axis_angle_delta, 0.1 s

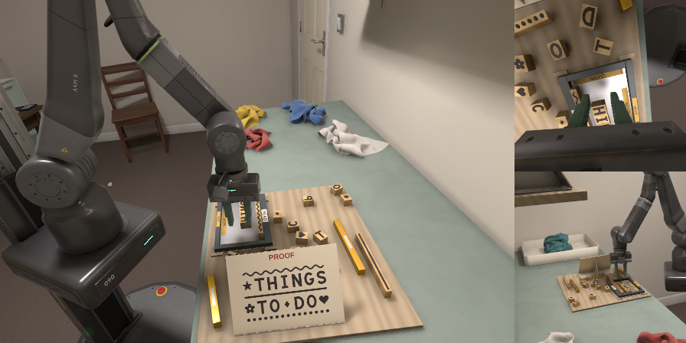R 405 143 68, 0 1 -100, -95 -31 0, 33. Base. Camera 681 -294 519, -38 76 -53, 92 39 -9

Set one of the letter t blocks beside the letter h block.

position: 0.7 -4.3 0.0; rotation: -0.05 -0.01 -1.00 11.4; gripper: 3.8
base: 0.0 0.0 0.0
